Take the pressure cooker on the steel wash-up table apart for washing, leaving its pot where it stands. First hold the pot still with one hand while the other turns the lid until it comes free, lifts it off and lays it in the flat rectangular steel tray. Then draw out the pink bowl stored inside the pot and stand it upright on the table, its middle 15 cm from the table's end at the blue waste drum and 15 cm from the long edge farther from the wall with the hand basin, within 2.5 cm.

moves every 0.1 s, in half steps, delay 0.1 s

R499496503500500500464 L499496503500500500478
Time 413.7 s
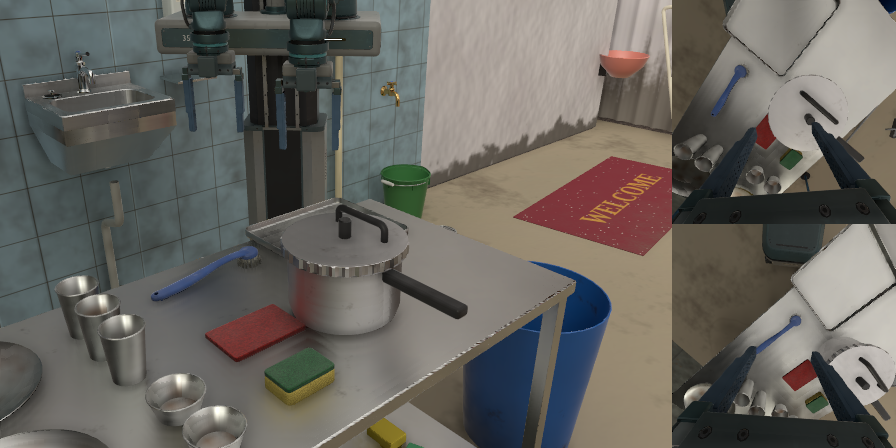C524 R443585550501600500600499494080e438522575 L488585523500600500600500495080e488522548

R499496503500518500500 L499496503500518500500
R499496503500544500500 L499496503500544500500
R499496503500572500500 L499496503500572500500
R499496503500594500500 L498496501500594500500
R500496500500606500500 L500496500500606500500
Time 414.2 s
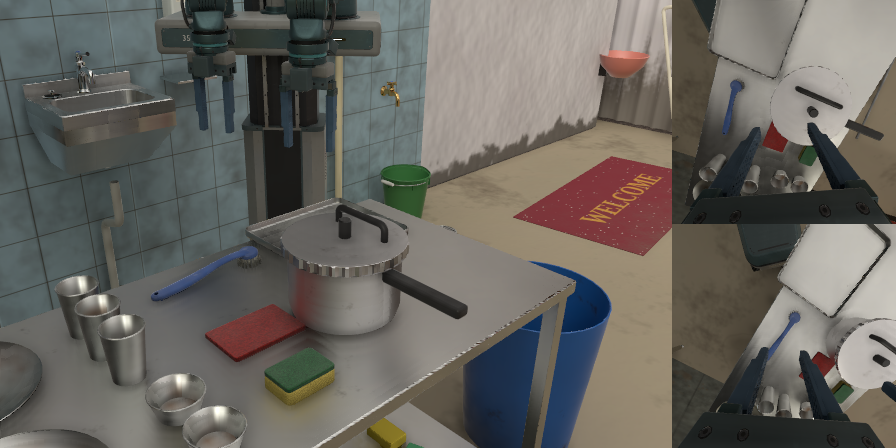C524 R443585550501600500586500448044e438522575 L488585523500600500586500449058e488522548

R500496500500612500500 L501496502500612500500
R499496503500612500500 L499496503500612500500
R499496503498612501500 L499496503498612501500
R499496503498612501500 L512496489497590499500
R501496502500612500500 L533496470498560497500
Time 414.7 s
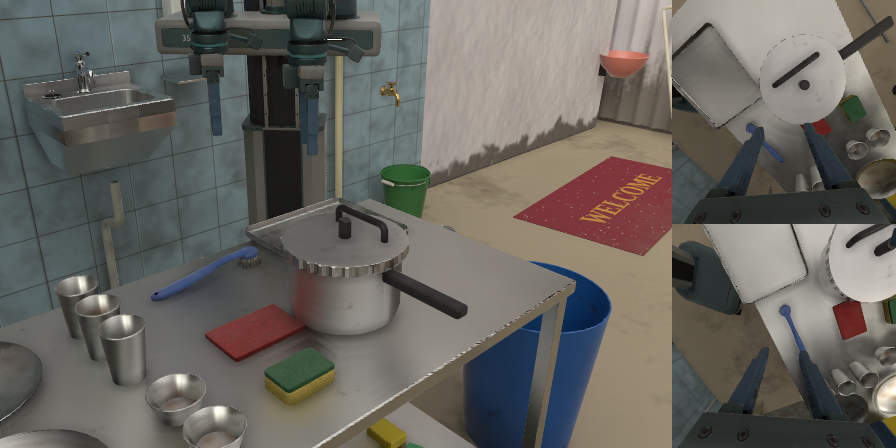C524 R443585550500600500500500400044e438522575 L489585522500600500506500400058e489522547

R525496490494588492500 L546496457498540497500
R564494469484550484500 L549496455496532498500
R590490459479524480500 L550496456496530498500
R600486455477518477500 L549496458498530497500
R596482457479518476500 L549496455498532497500
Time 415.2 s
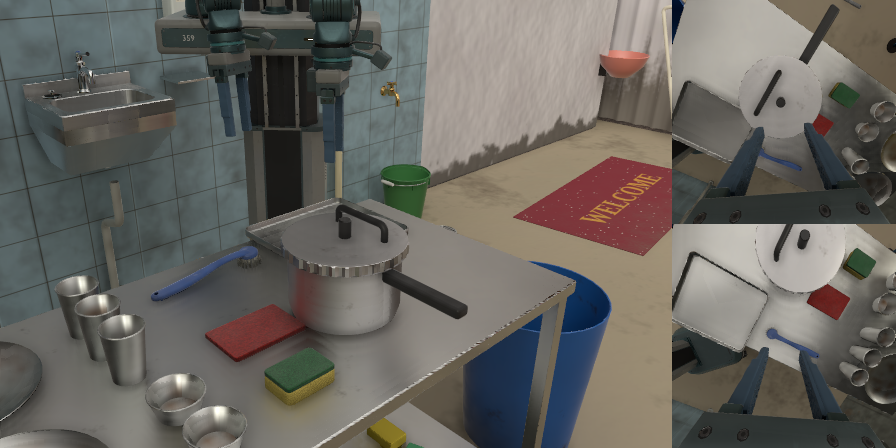C524 R460584542513598486454494412044e445522575 L502585510502600497474498403058e499522537

R596478460480518475500 L547496456498532497500
R594474464482518473500 L547494459497530495500
R593472466483518471500 L549494458497530495500
R591468467484518470500 L547496459499532496500
R590466469487516470500 L547496459499532496500
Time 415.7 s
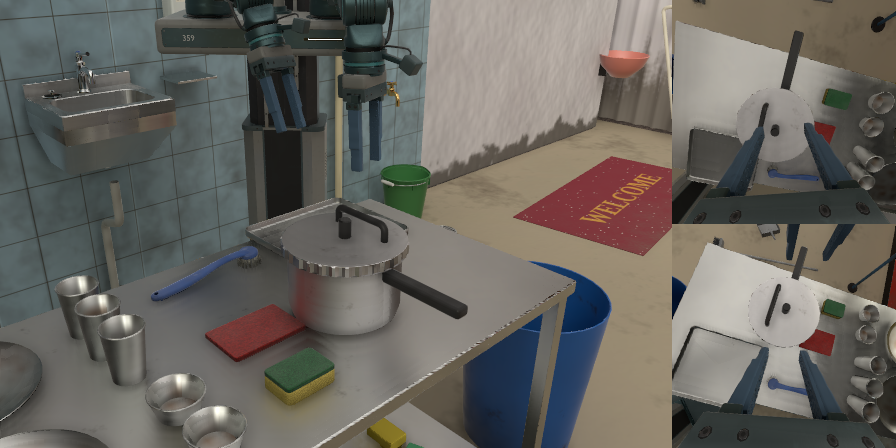C524 R485578532532589468437494422044e457522576 L515585498504600495447498415058e509522526

R585464469487516470500 L549494458498530494500
R585460472489518469500 L547494459498530494500
R572462478491516472500 L541494465499528496500
R557468484493512478500 L533494473498522497500
R532478490495508486500 L518494483499514498500
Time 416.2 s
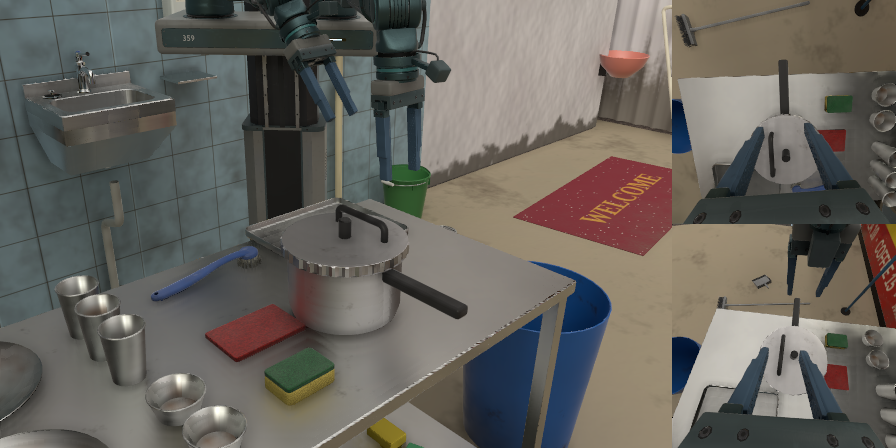C524 R506570525547576455427505432044e466522576 L526585487507599493427500432058e518522517

R513488498 L506494494
hold
hold
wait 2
R497494502
hold
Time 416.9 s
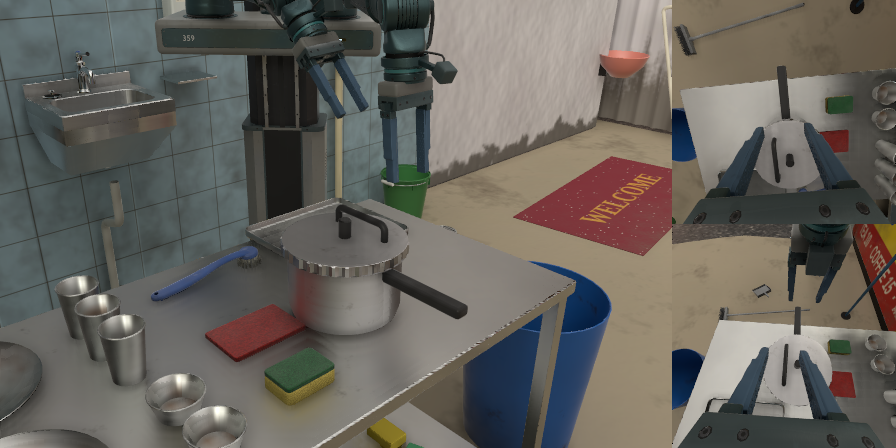C524 R507569524548574454426506433044e467522577 L527585486507599492425500433058e519522516

R496494505
hold
hold
hold
R498498501 L499498503
R498508501e501512497 L499506503e499512498
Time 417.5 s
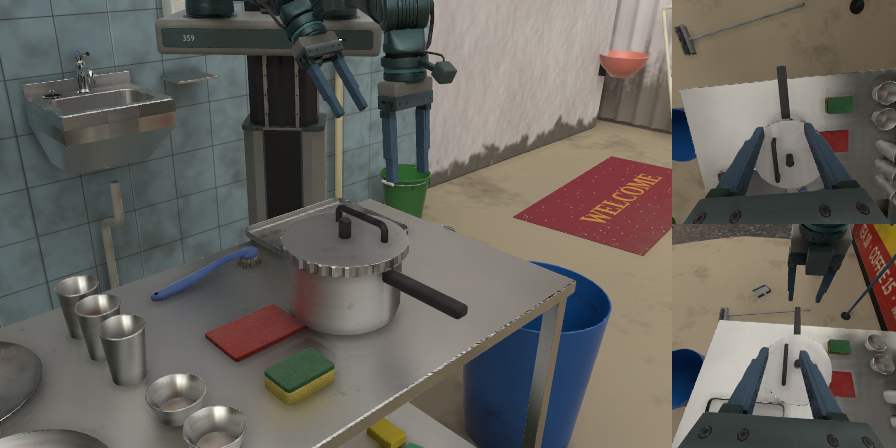C524 R507569524548574454426506433044e467522577 L527585486507599492425500433058e519522516

R499522503e501526497 L499520503e499526498
R499536503e501538497 L498536501e499538498
R499546503e502544496 L498546501e499544498
R498556501e504546492 L499556503e501546497
R499550503499500498500e503544493 L498552504e501544497
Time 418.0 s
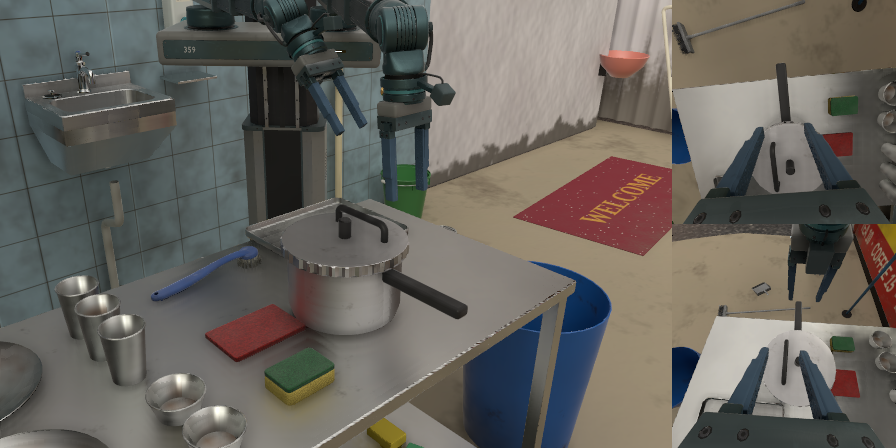C524 R507580524547575455426506433044e468532576 L527595486506600493425500433058e519532516

R499548503e501544497 L499552503e499544498
R498548504e501544497 L498552501e499544498
R497550502e501544497 L498554501e499544498
R498546501e499544498 L499550503e499544498
R498546501e501544497 L498552504e500544500
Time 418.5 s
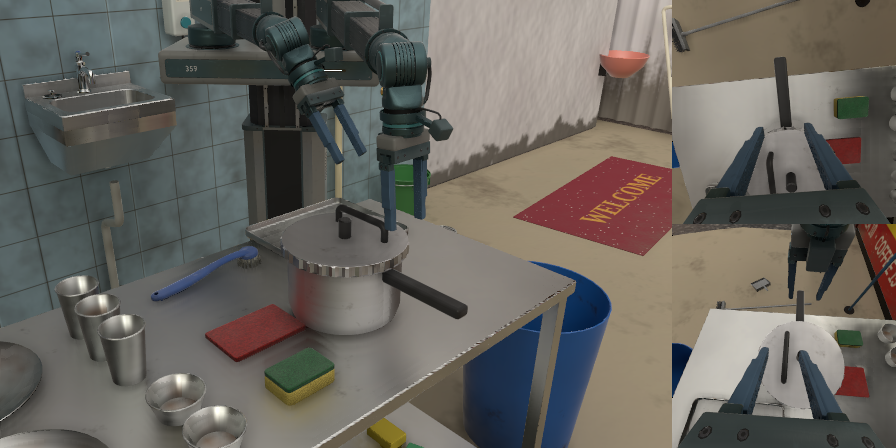C524 R507592524547576455426506433044e468545576 L527607486506600493425500433058e519545516

R498546504e501544497 L499552503e499544498
R498548504e501544497 L498552501e499544498
R499544503e499544498 L498548501e499544498
R498534501e497544502 L498538501e497544502
R498518501e497528502 L499522503e497528502
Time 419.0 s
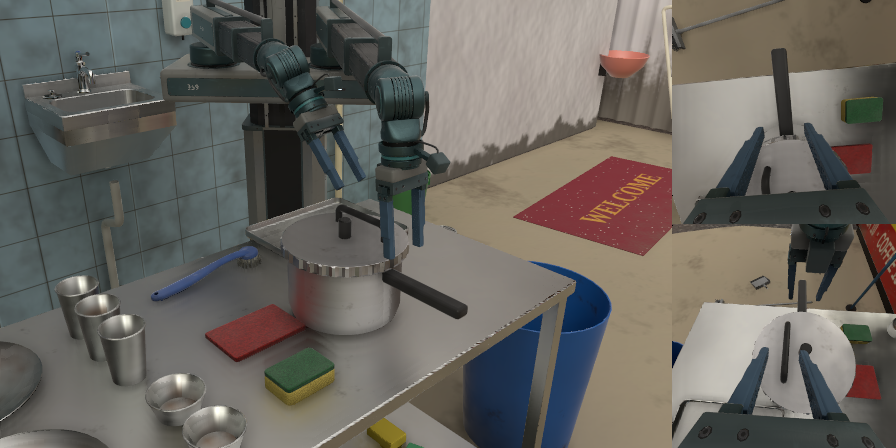C524 R507604524548575454426507433044e467557577 L527620486507600493425500433058e519557516

hold
R499494503
hold
L498494501
hold
R499500503 L498498501
R499512503e501516497 L499510503e497516499
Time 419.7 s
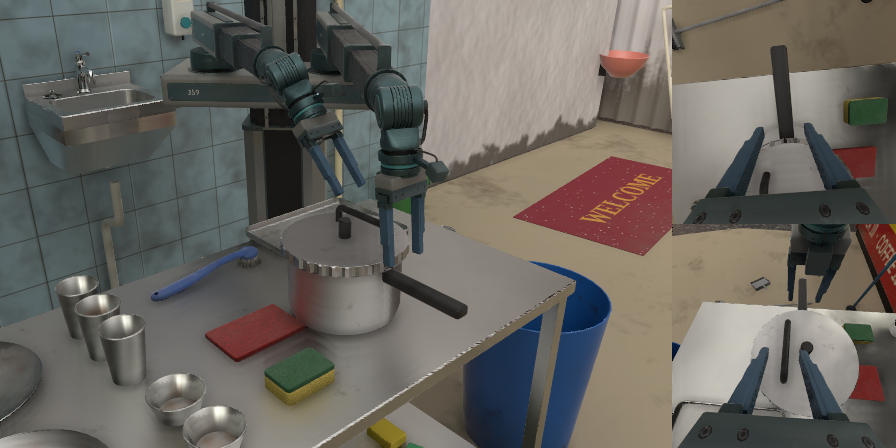C524 R507605524548574454426507433044e467558577 L527621486507599492425500433058e519558516

R498528501e501532497 L499528503e499532498
R498542501e501542497 L498540501e499542498
R498544501e501546497 L498542501e499546498
R499534503e499538498 L498534501e497538499
R499516503e499522498 L499516503e498522501
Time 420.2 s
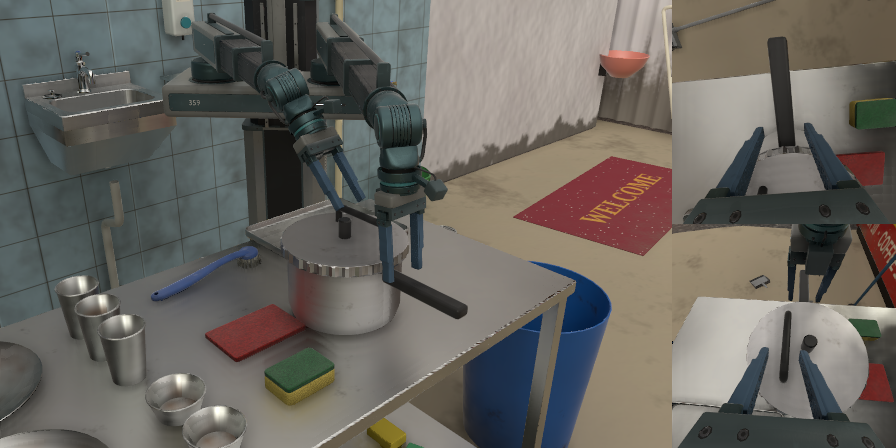C524 R507615524548574454426507433044e467568577 L527630486507599492425500433058e519568516

hold
hold
hold
hold
R501496502 L497494499499500498500
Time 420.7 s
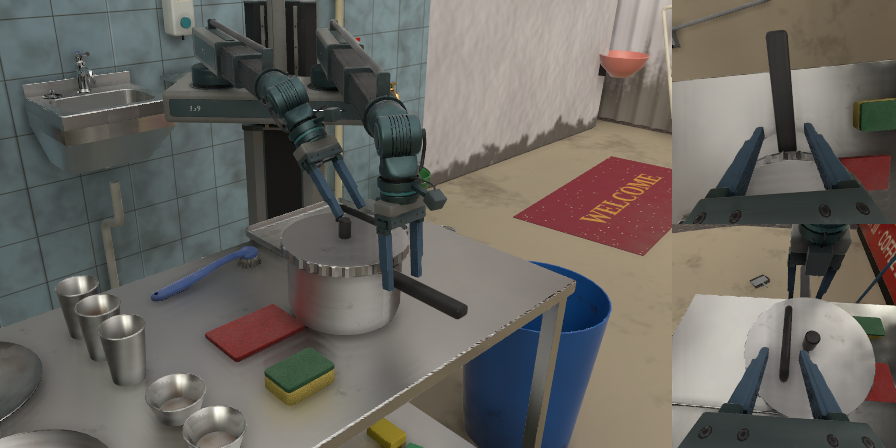C524 R507616524548574454426507433044e467569577 L527632486507599492425500433058e519569516

R504494502502502499460 L496494498499500498460
R502494503501502497460 L497494499499498498460
R499496503500500500460 L498494501499498498460
R498496501500500500500
R498496501500500500471 L498496501500500500460
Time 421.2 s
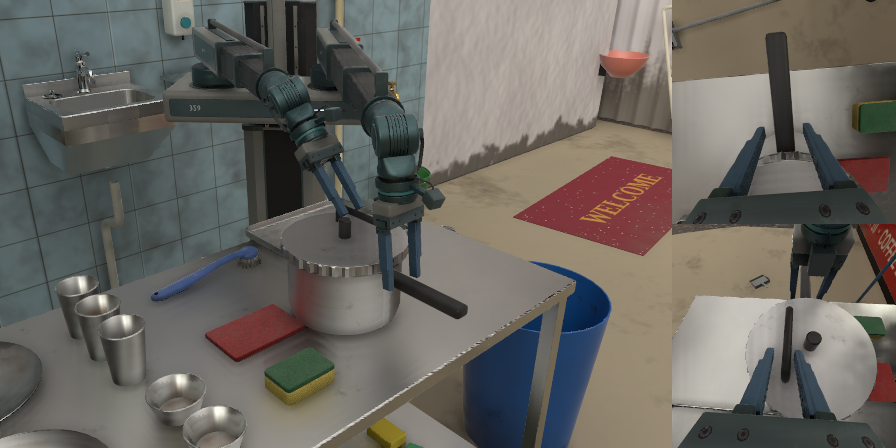C524 R507616524548574454425507434015e467569577 L527632486508599492426500433040e518569516

L498496501500500500460
hold
hold
L499496503498500501500
hold
hold
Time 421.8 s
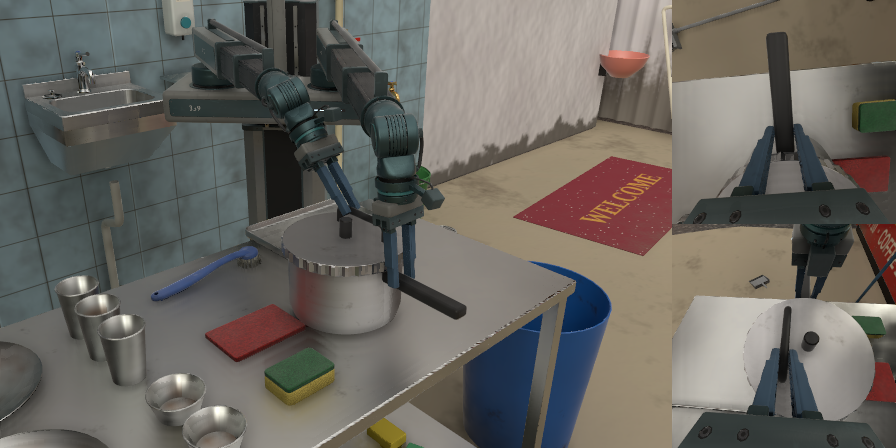C524 R508616524548574454425507434013e467569577 L527632486508599491425500434028e519569516

hold
R498496504497492502500
R493496504493484504500
R491496504491478508500 L498496501
R489496505490476509500
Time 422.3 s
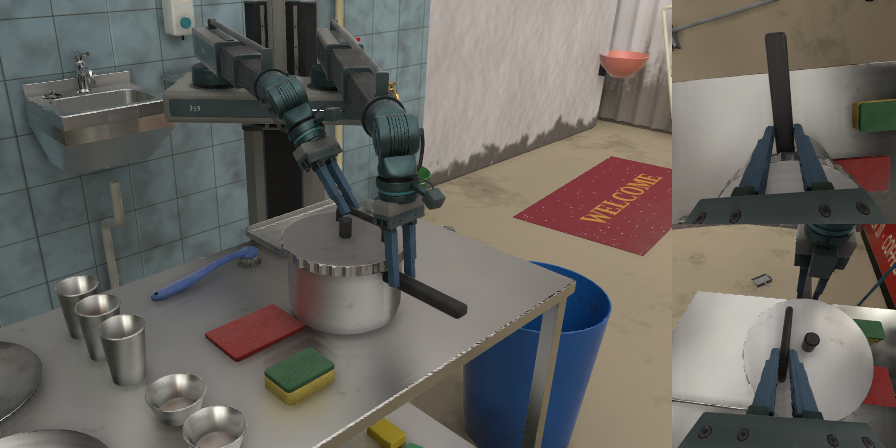C524 R507616524550574455431503428014e466569576 L527632486507599492426500433028e519569516

R486496505490476509500
R486496505490476509500
R483496504488474511500
R482496502486474512500
R481498503485474513500
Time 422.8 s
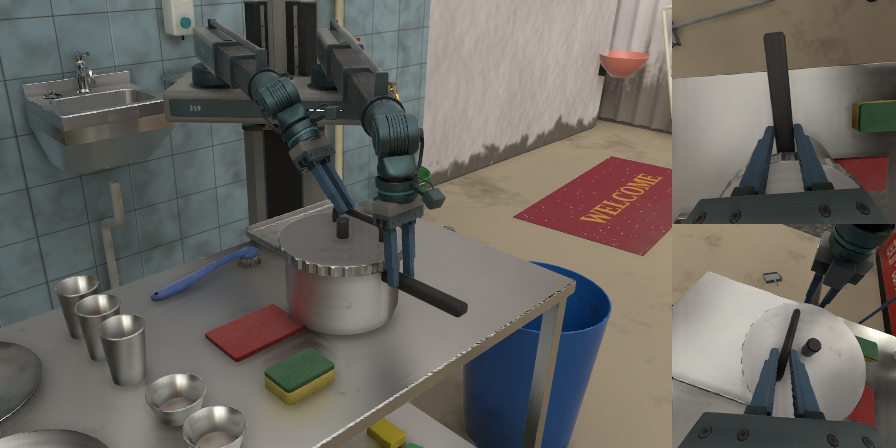C524 R505616524552574457447489416016e463569575 L527632487507599492427500432028e518569516

R479498502484472516500 L502496496499504498500
R478500500482472517500
R477500498482470520500
R473502496480470521500
R473502496480468521500
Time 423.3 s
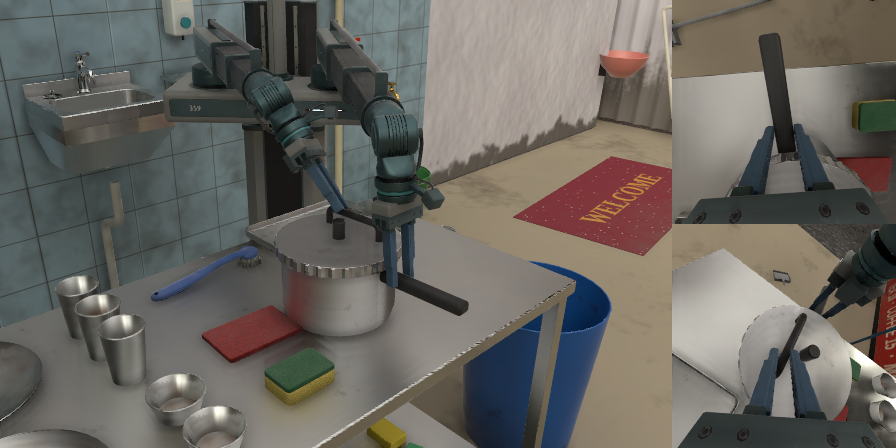C524 R502615524553573457470468410017e460569574 L526632486507599493427500432029e518569516

R475502495480468521500
R478502496482470520500
R481504496488480515500
hold
hold
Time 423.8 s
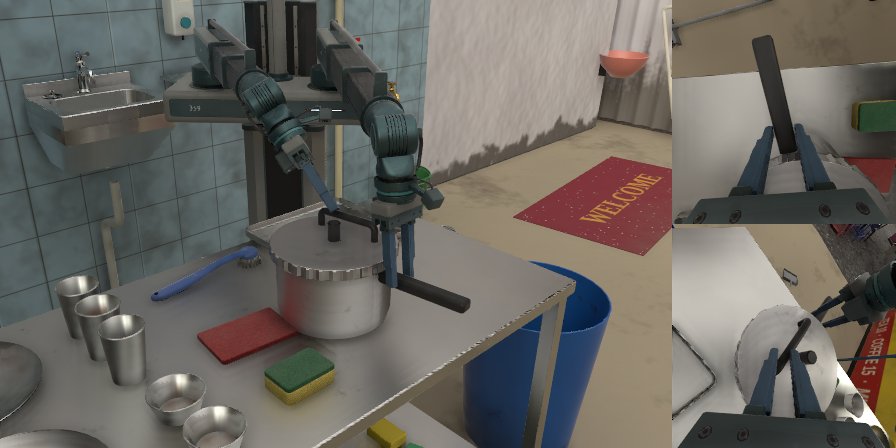C524 R500615523554573457491454412017e458569573 L526632486507599493427500432030e518569515

R482504495493486512504
R477504491483474518500
R475504488481468522500
R476504485481468522500
R477504480478470522500 L503496501
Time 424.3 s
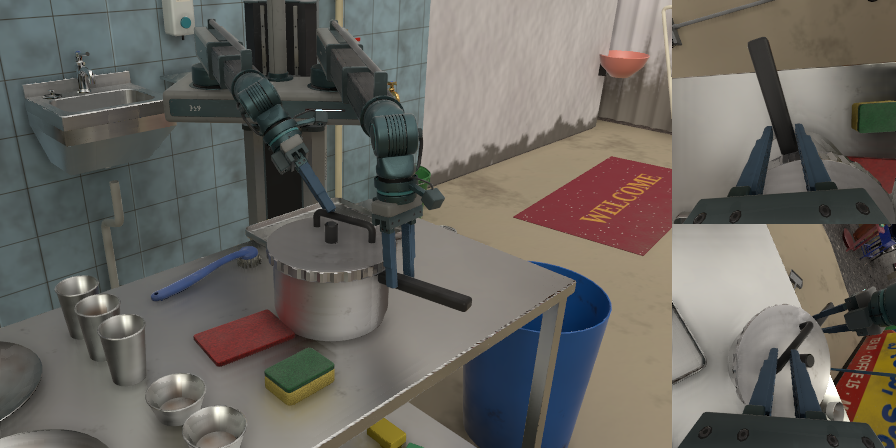C524 R497615521554573458513443419017e455569571 L527632486508599492427500431032e518569515

R478504478478470522500
R482502476478470522500
R484502472480470521500
R485502467478470522500
R487502463477470520500
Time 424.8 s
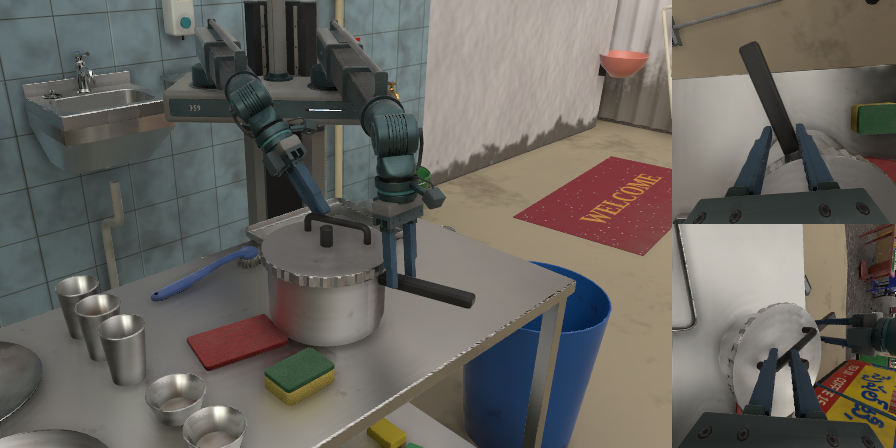C524 R494615517554573458543433439017e453569567 L527631486508599492428500431035e518569515

R492500462477470520500
R498500461477472520500
R502500460477472520504
R505498461478470517504
R506498459478470517504
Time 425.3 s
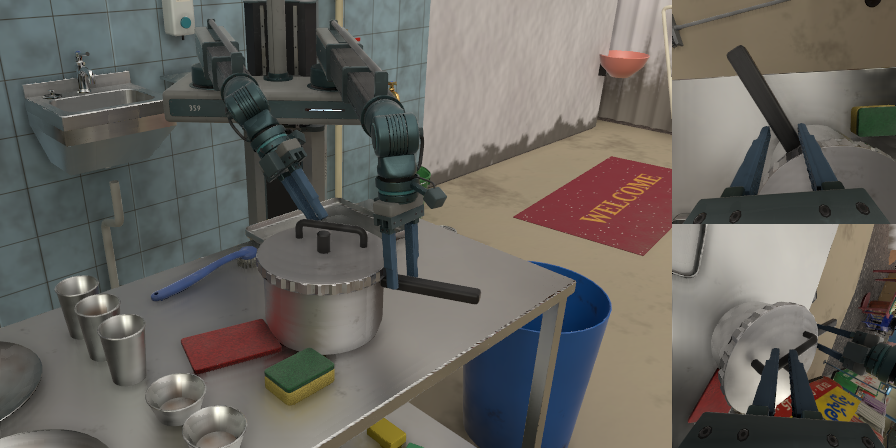C524 R493615511553574459567433467012e453569561 L527631485508599491428500430041e518569515

R508496466480476516500 L496498508
R498496508505506497504 L500498500500500500500
R490496517
R492496510504508495497 L503496501
hold
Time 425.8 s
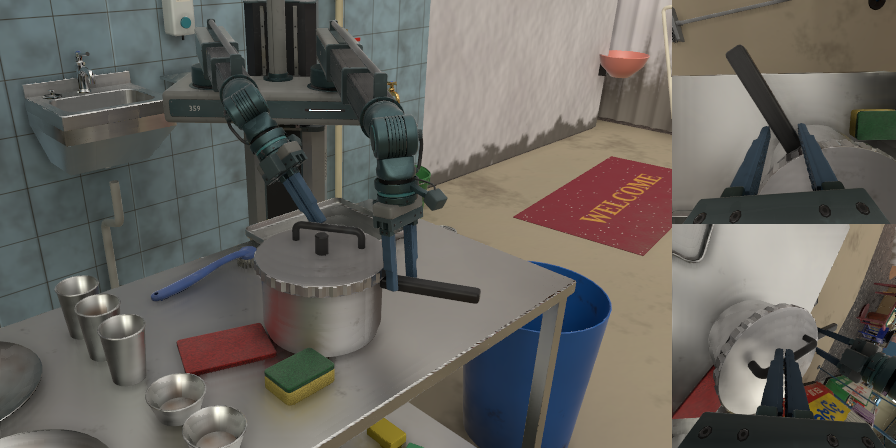C524 R493616510554574459569434470000e453569560 L527632485509599492430500428039e518569514

R499494498
R496492501498498497500
R487478513493492490500
R475462527488484482540
R468452531484482477540
R469450526480480482540 L503494505
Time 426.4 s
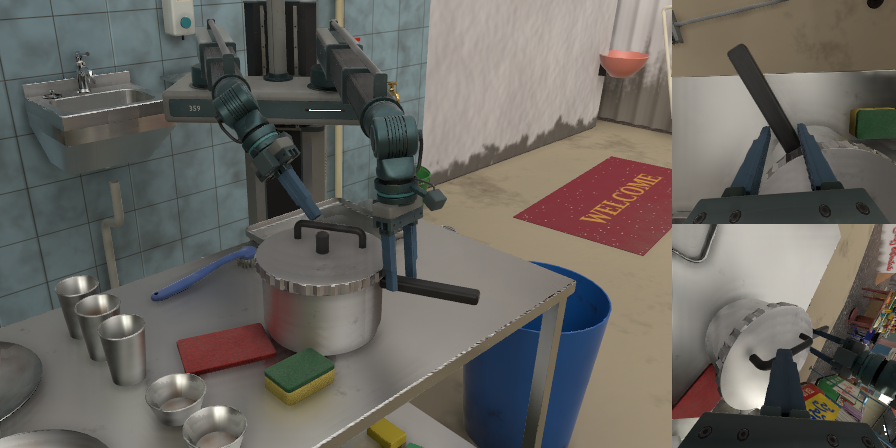C524 R489611514563566460564426479000e442569565 L527632485509599492430500429038e518569515

R481466515470472498540
R494484506457462519540
R501494502440448533532
R501496502427438542500 L502494503
R499496503422436545500
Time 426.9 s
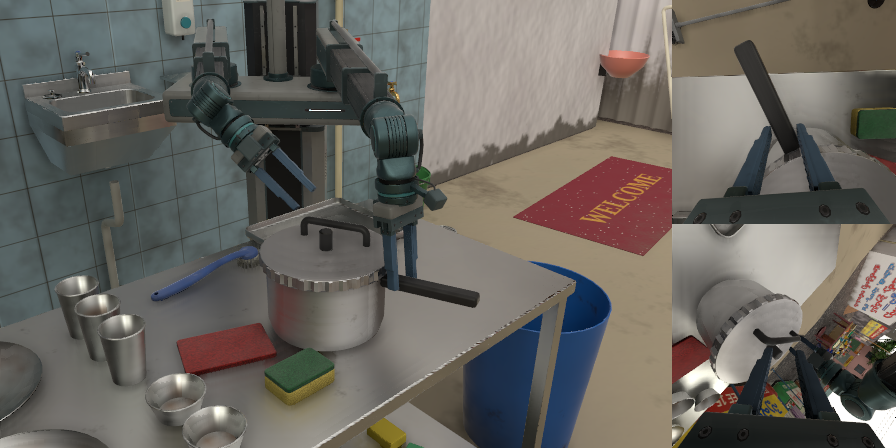C524 R486606516571558460570436531044e437569566 L527632485509599492429500429036e518569515

R506496498429438541500
R528496481453448527500
R550498464477458513500
R559498455490462507500
R559498455492464506500
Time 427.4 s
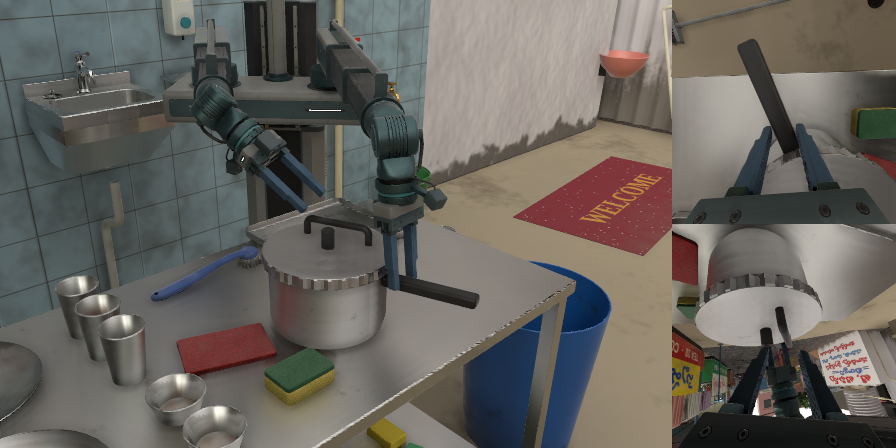C524 R494607511574559469552478582044e443569553 L527632485509599492429500429034e518569515

R559504458493466507500
R559514465495470513500
R549532476498480523500
R538542489501490531500
R527540497503496529500
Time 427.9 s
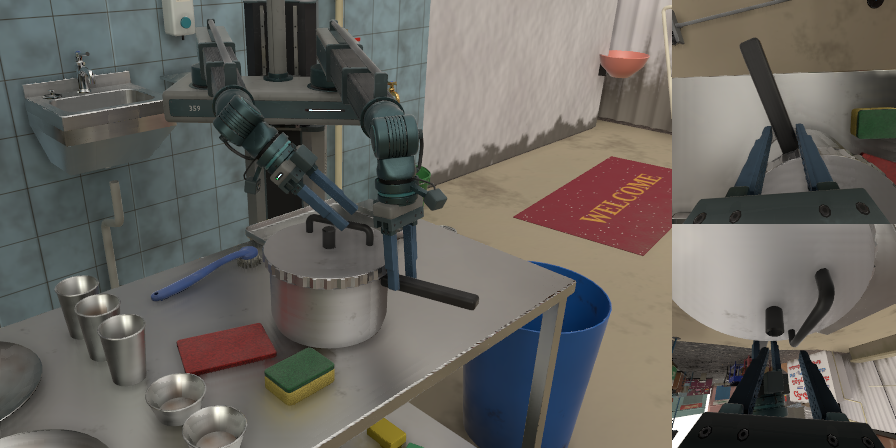C524 R508612501572568485532487594044e458569535 L527632485509599492429500429034e518569515

R518530498501498523500
R501498497499502498500 L501500497500500500500
R501498497
hold
hold
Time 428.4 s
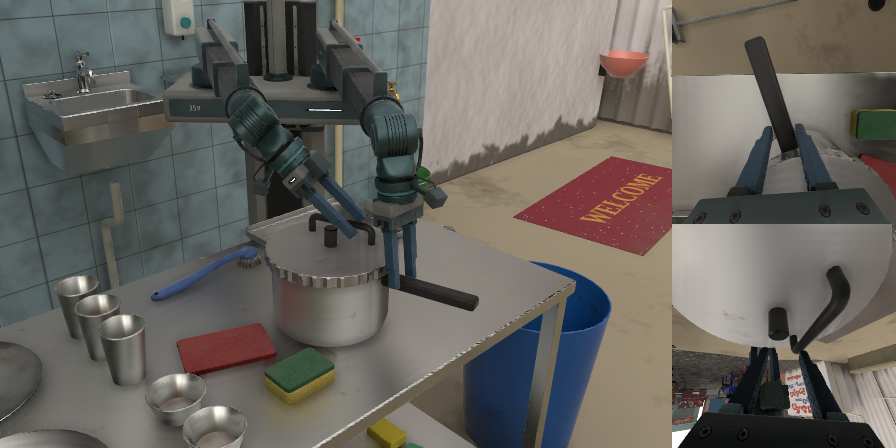C524 R510613501570570487532486594044e459569534 L527632485509599492431500428032e518569515

hold
R488484508497506492504
R481470515496512483500
R492472524497522485500
R510482529500530493500
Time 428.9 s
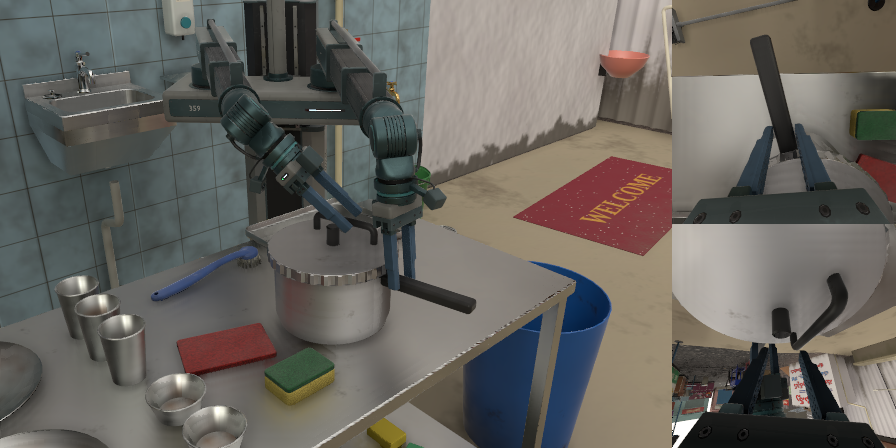C524 R508610504574564479539485591044e455569541 L527632484509599492430500428031e518569515

R518488527501528494500
R516488520501522494500
R508490512501512497500
hold
hold
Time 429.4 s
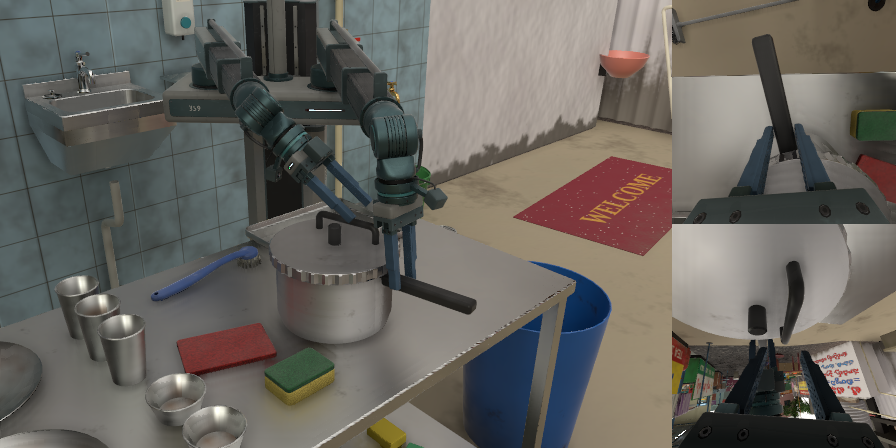C524 R511609508572562468552482583048e458569552 L527632485509599492430500428030e518569515

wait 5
R510512501502502511500
R518528498503504519500
R522534497505502525500
R518532495507500524500
R516526494506498520500
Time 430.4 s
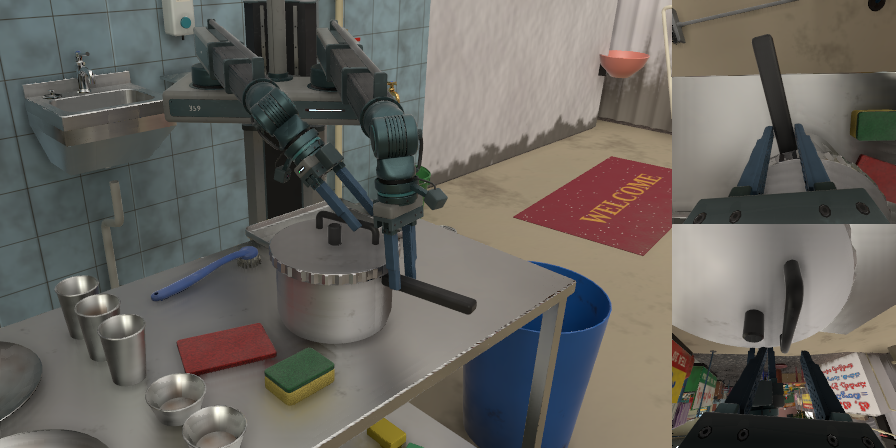C524 R514615507562572469555488582048e468569550 L527632485509599492431500428030e518569515

R511518495506498516500
R503508498504500509500
hold
hold
R499494503500500500460
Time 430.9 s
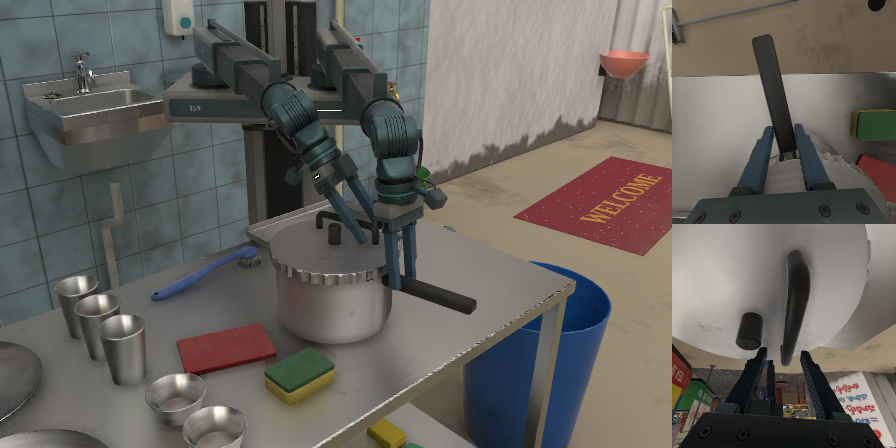C524 R516619506555579473556490582048e473569547 L527632485509599492431500428030e518569515

R499494503500500500460
R499494503500500500460
hold
hold
R501494502500500500467
hold
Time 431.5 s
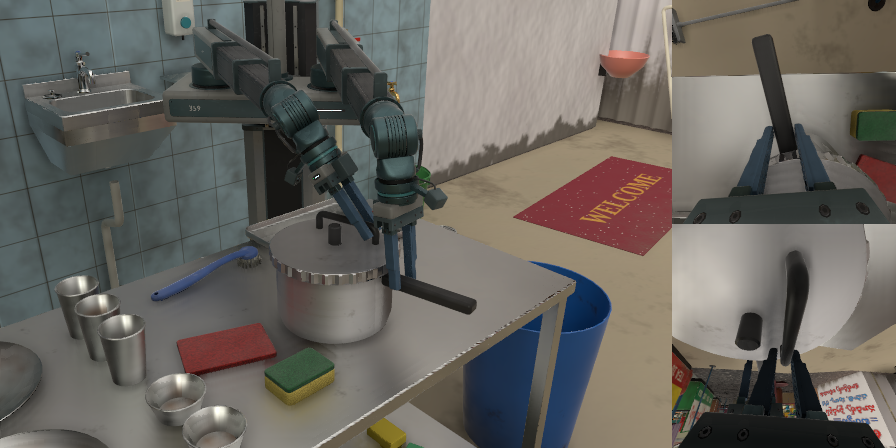C524 R517619506555579473556490582014e473569547 L528632485509599491431500428030e518569515

R497494499
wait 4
R502494503500504500500 L501494504500506500500
R507494507500506500500 L500494507
R512494514500508500500 L500494507501508502500
R515494519500508500500 L500494507501510502500
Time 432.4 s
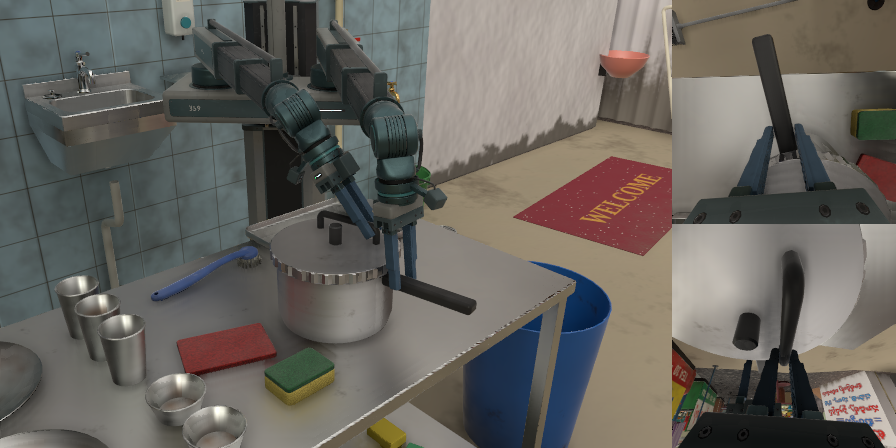C524 R517619507554579470559490580014e475569550 L528632485509599491429501429030e518569515

R516494523 L499494506499510503500
R515494526 L498494504499508503500
R512494525502492499500 L496494501498506501500
R511494527503484498500
R507494529503476498500 L495494496498504501500
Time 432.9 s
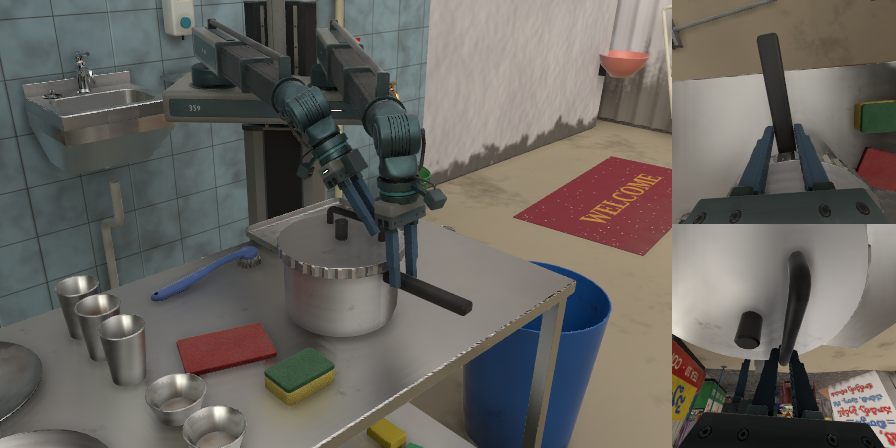C524 R520619510552579468561492579014e477569554 L528632486508599492426501433029e519569516

R505496528503472498500 L497494495
R503496527503472498500
R501496526503472498500
R498496526503472498500
R498496526502472499500
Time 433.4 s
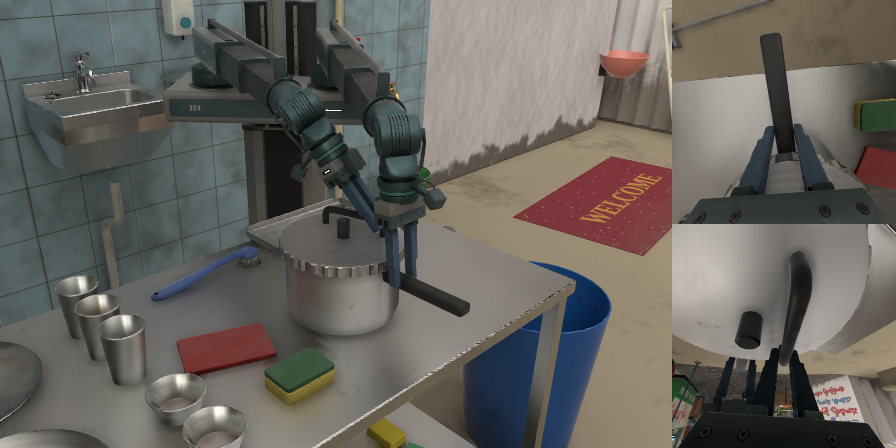C524 R520619515558579480544491590014e474569551 L528632486507599492425500434029e519569516

R497496521503474501500
R497496517503478501500
R498496511503486501500
R498496508
hold
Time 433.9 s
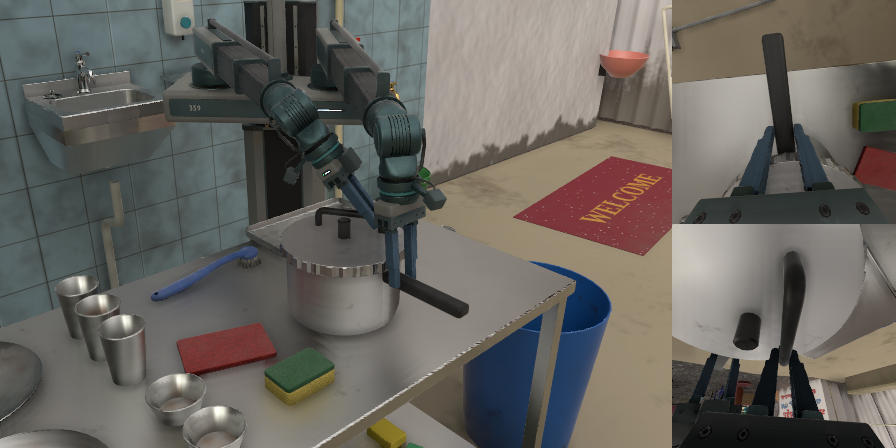C524 R520619518561579490528491596013e472569548 L527632486507599492425500434028e519569516

hold
R497496509500488500500
R494496516498476501500
R492496520496466501500
R488496522493462500500
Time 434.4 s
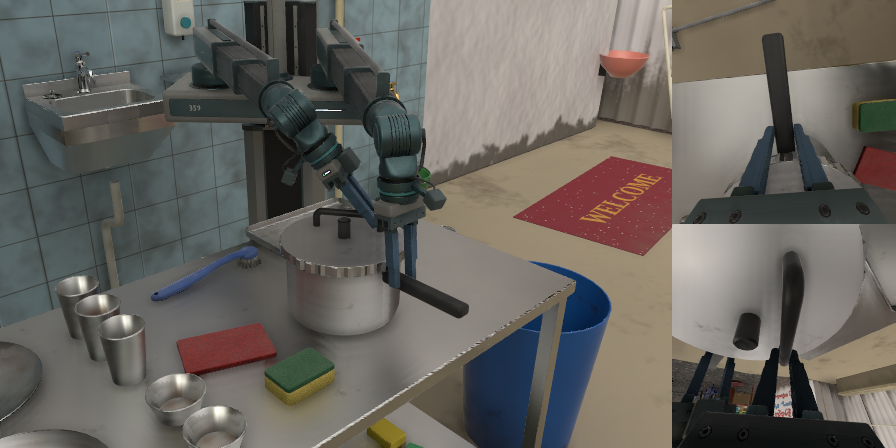C524 R519619520561579496517492598013e471569546 L527632486507599492425500434028e519569516

R486496522493460500500
R486496522493458500500
R485496520493460500500
R482496520494460499500
R481496518493458497500
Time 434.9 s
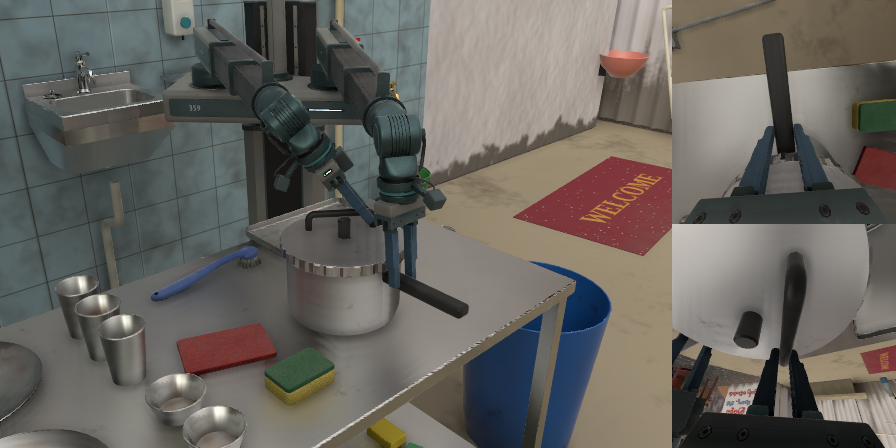C524 R515619524560579512482499598013e469569540 L527632486507599492425500434028e519569516

R481496518492460498500
R481496515493464497500
R482496512493468497500
R485496510496474498500
R488496508496482498500
